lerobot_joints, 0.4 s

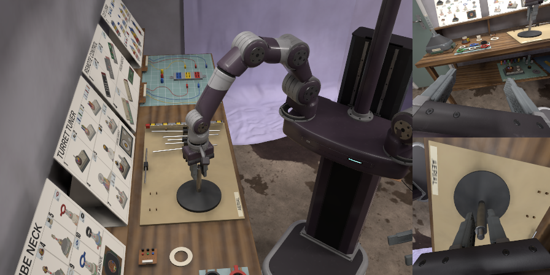R joints 26 25 38 84 -1 33 91, 414 -366 118, -2 0 -100, 90 -44 -2, 27. L joints 68 62 18 111 -112 -73 148, 314 294 113, 67 -71 -22, -73 -59 -35, 94. Torso joints 705. Base. Camera 1255 293 1075, -64 -48 -60, -60 80 1
{"right_j1.pos": 26.3, "right_j2.pos": 25.2, "right_j3.pos": 38.3, "right_j4.pos": 84.4, "right_j5.pos": -1.2, "right_j6.pos": 33.0, "right_j7.pos": 91.1, "right_grip.pos": 29, "left_j1.pos": 68.5, "left_j2.pos": 62.3, "left_j3.pos": 18.1, "left_j4.pos": 111.4, "left_j5.pos": -112.0, "left_j6.pos": -72.8, "left_j7.pos": 147.6, "left_grip.pos": 100, "t1.pos": 705.4, "forward.pos": 0.0, "left.pos": 0.0, "turn_left.pos": 0.0}

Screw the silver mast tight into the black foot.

{"right_j1.pos": 26.4, "right_j2.pos": 25.1, "right_j3.pos": 38.1, "right_j4.pos": 85.1, "right_j5.pos": -0.9, "right_j6.pos": 32.3, "right_j7.pos": 41.1, "right_grip.pos": 29, "left_j1.pos": 68.5, "left_j2.pos": 62.3, "left_j3.pos": 18.1, "left_j4.pos": 111.4, "left_j5.pos": -112.0, "left_j6.pos": -72.8, "left_j7.pos": 147.6, "left_grip.pos": 100, "t1.pos": 705.4, "forward.pos": 0.1, "left.pos": 0.1, "turn_left.pos": 0.0}
